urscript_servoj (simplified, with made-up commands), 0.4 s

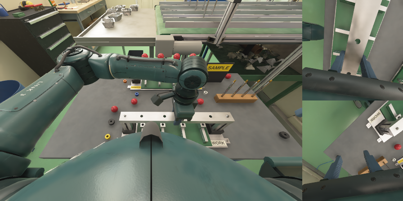R joints 103 108 -77 125 -78 113 -132, 241 -459 233, 0 0 -100, 49 87 0, 58. L joints 86 -2 -87 103 87 -94 14, 302 -97 124, 0 0 -100, 100 0 0, 40. Torso joints 356. Base. Head 0 52. Camera 105 0 478, 62 0 -78, 0 -100 0
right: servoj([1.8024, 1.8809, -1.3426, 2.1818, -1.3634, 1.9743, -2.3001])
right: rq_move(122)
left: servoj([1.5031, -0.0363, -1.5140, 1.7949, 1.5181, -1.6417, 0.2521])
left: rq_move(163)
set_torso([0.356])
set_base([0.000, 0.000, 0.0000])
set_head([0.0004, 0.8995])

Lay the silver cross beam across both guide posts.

right: servoj([1.8027, 1.8820, -1.3422, 2.1830, -1.3631, 1.9745, -2.2999])
left: servoj([1.5042, -0.0355, -1.5103, 1.7938, 1.5225, -1.6437, 0.2500])
left: rq_move(255)
